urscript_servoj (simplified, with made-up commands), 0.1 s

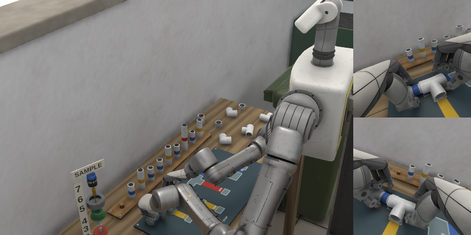R joints 22 -2 -61 81 -16 -66 88, 534 162 31, 5 35 -93, 99 -13 0, 18, tips 14 25 134, 16 69 135, 7 48 68, -11 46 60. L joints 5 40 -31 107 31 -48 38, 544 248 33, -4 -34 -94, -99 11 0, 23, tips 14 -23 134, 17 -78 136, 7 -46 80, -11 -43 71. Torso joints 922. Base. Camera -135 1336 1245, 40 -75 -52, -89 -45 -4
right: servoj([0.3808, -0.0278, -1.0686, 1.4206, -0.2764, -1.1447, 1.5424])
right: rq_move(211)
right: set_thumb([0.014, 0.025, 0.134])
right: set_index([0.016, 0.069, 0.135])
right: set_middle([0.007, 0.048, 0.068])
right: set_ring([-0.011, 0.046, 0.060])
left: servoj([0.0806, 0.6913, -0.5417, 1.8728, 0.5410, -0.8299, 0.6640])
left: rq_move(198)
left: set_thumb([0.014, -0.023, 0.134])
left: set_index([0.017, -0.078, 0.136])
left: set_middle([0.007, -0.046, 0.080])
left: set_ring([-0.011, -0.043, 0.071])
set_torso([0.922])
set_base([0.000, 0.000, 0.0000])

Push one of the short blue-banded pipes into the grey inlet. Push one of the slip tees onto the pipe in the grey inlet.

right: servoj([0.3818, -0.0301, -1.0692, 1.4179, -0.2765, -1.1446, 1.5431])
right: rq_move(249)
right: set_thumb([0.012, 0.036, 0.131])
right: set_index([0.018, 0.059, 0.133])
left: servoj([0.0809, 0.6962, -0.5396, 1.8783, 0.5451, -0.8331, 0.6653])
left: rq_move(195)
left: set_thumb([0.014, -0.021, 0.134])
left: set_index([0.016, -0.080, 0.136])
left: set_middle([0.007, -0.047, 0.080])
left: set_ring([-0.011, -0.043, 0.072])
set_base([0.000, 0.000, 0.0006])
